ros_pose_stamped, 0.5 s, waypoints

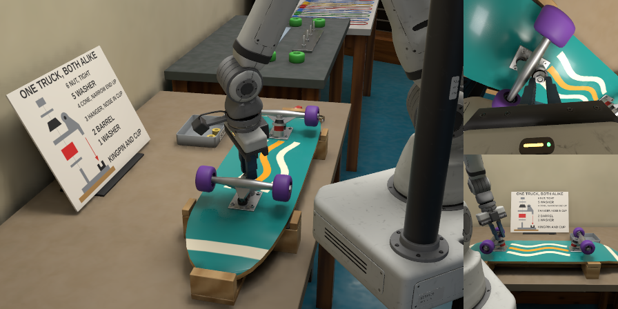R 297 271 958, 20 -16 -97, 98 -2 21, 18. Base. Camera -651 718 1489, 83 -36 -43, -41 -91 -3
pose: {position: {x: 0.2968, y: 0.2706, z: 0.9575}, orientation: {x: 0.715, y: 0.687, z: 0.016, w: 0.131}}
gripper: {position: 0.0180}
base: {forward: 0.0000, left: 0.0000, turn_left: 0.000}

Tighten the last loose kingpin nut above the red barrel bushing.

pose: {position: {x: 0.3013, y: 0.2725, z: 0.9632}, orientation: {x: 0.326, y: 0.936, z: -0.044, w: 0.124}}
base: {forward: -0.0001, left: 0.0001, turn_left: 0.000}
